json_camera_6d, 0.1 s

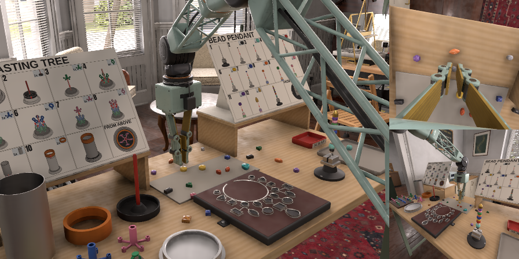R -44 86 1306, 2 94 34, 76 -24 61, 12. Base. Camera 559, -2 -94 -34
{"arm": {"position": [-0.044, 0.086, 1.306], "rotation": [-0.655, -0.244, 0.715, 0.755, -0.237, 0.611], "gripper": 0.012}, "base": [0.000, 0.000, 0.000]}

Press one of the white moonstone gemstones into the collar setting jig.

{"arm": {"position": [-0.036, 0.064, 1.279], "rotation": [-0.656, -0.245, 0.714, 0.755, -0.236, 0.612], "gripper": 0.007}, "base": [0.000, 0.000, 0.000]}
